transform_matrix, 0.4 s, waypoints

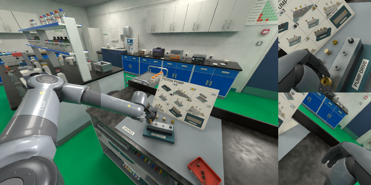R 489 -414 221, 0 1 -100, 97 -22 0, 56, tips 17 11 124, 27 83 125, 6 83 124, -16 83 121. L 552 141 109, -9 4 -99, -93 36 10, 15, tips 17 -29 123, 25 -61 125, 6 -59 124, -13 -41 58. Base. Camera 133 37 584, 78 34 -52, 40 -92 0
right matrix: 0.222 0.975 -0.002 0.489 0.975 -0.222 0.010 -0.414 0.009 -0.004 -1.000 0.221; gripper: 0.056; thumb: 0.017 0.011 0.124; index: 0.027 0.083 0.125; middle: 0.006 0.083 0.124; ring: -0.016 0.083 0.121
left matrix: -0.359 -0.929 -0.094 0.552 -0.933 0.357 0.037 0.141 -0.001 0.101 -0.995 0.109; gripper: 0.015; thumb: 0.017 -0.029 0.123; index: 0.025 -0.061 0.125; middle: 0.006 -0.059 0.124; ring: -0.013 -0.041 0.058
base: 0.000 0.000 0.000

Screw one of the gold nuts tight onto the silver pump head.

right index: 0.027 0.082 0.125; ring: -0.015 0.084 0.121
left matrix: -0.857 -0.513 -0.044 0.552 -0.515 0.853 0.083 0.141 -0.005 0.093 -0.996 0.111; gripper: 0.000; thumb: 0.019 -0.045 0.118; index: 0.024 -0.051 0.122; middle: 0.006 -0.052 0.121; ring: -0.013 -0.043 0.056
